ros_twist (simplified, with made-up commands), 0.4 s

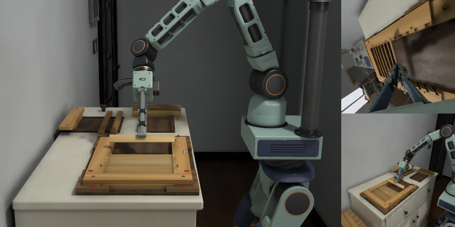R 453 258 70, -1 63 -77, 0 -77 -63, 4. Base. Camera 389 1626 480, -1 -97 -25, -100 1 1

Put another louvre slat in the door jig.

twist: {linear: {x: 0.000, y: 0.032, z: -0.024}, angular: {x: 0.01, y: 0.00, z: 0.00}}
gripper: {position: 0.000}
cmd_vel: {linear: {x: 0.000, y: 0.000}, angular: {z: 0.000}}
